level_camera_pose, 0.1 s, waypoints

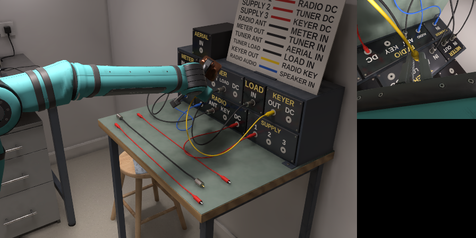R 68 516 1237, 15 54 83, -80 -42 42, 12. Camera 688, 0 45 89, 100 1 0
R517629559515554583420458542012

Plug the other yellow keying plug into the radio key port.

R525629557529556578434452558000
